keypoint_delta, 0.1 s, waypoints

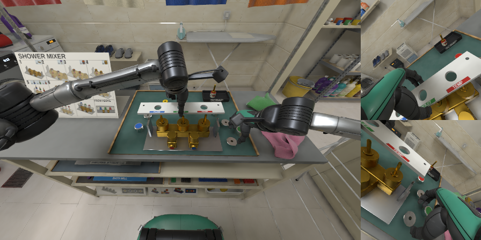R 212 372 275, 0 100 -1, -4 1 100, 55, tips 15 12 124, 24 82 126, 6 82 126, -10 40 66, -21 39 60. L 1 293 337, 0 100 1, -1 1 -100, 53, tips 16 -11 124, 24 -79 125, 6 -79 126, -10 -43 56, -22 -42 51. Base. Head 1 39. Camera 451, 0 74 68, 100 0 0

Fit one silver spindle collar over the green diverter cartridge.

R501518500501500504503500496t500501500i500500500m500500500r500500500l500500500 L510508487499499512501501484t500477496i499511498m500511497r500500500l501501501 B500500500 E502500
